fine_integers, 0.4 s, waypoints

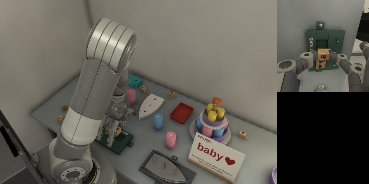R 324 157 79, -16 -5 -99, -95 -26 17, 22, tips 0 -23 176, 30 95 176, 0 23 178, -30 95 176. Base. Camera -18 -474 996, 43 57 -70, 77 -64 -5
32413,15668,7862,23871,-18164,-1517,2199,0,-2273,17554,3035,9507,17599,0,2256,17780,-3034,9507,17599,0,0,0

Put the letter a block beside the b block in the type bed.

32599,15759,6794,23850,-18155,-1643,704,0,-842,16999,3034,9488,17606,0,27,16927,-3034,9488,17606,2,0,0
